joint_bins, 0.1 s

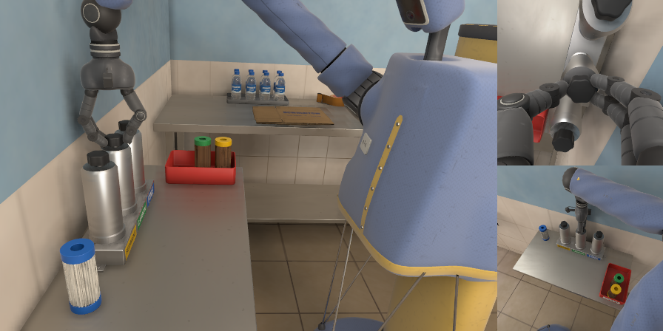R joints 132 17 -119 93 -74 39 153, 778 -37 231, -1 0 -100, 99 15 -1, 30, tips 0 -28 176, 15 24 177, -15 25 177. Torso joints 463. Base. Camera 583 807 511, -13 -91 -39, -99 12 5

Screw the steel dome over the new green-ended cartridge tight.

128 128 128 129 128 127 128 55 128 127 128 128 129 128 128 129 128 128 128 128 128
